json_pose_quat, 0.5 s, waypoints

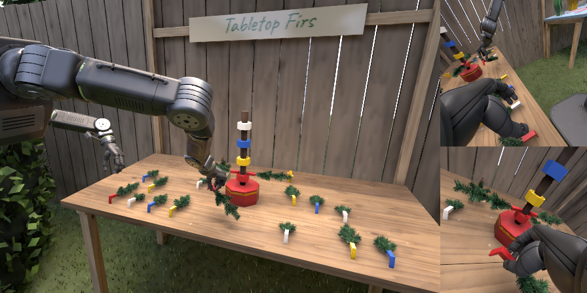R 497 -424 113, 13 15 -98, 84 -54 3, 7, tips 14 27 104, 21 46 106, 5 47 105, -9 36 47, -18 35 43. L 425 18 151, -39 0 -92, 0 100 0, 45, tips 13 -10 105, 20 -68 106, 5 -68 105, -8 -34 55, -17 -33 50. Base. Camera -304 -743 541, 90 33 -29, 35 -94 0
{"right": {"position": [0.497, -0.424, 0.113], "rotation": [0.036, -0.872, -0.478, -0.097], "gripper": 0.007, "thumb": [0.014, 0.027, 0.104], "index": [0.021, 0.046, 0.106], "middle": [0.005, 0.047, 0.105], "ring": [-0.009, 0.036, 0.047], "little": [-0.018, 0.035, 0.043]}, "left": {"position": [0.425, 0.018, 0.151], "rotation": [0.199, 0.002, -0.980, 0.000], "gripper": 0.045, "thumb": [0.013, -0.010, 0.105], "index": [0.020, -0.068, 0.106], "middle": [0.005, -0.068, 0.105], "ring": [-0.008, -0.034, 0.055], "little": [-0.017, -0.033, 0.050]}, "base": [0.000, 0.000, 0.000]}

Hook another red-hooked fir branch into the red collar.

{"right": {"position": [0.500, -0.420, 0.066], "rotation": [0.036, -0.865, -0.482, -0.138], "gripper": 0.000, "thumb": [0.015, 0.043, 0.099], "index": [0.019, 0.039, 0.104], "middle": [0.005, 0.039, 0.102]}, "left": {"index": [0.021, -0.068, 0.105]}}
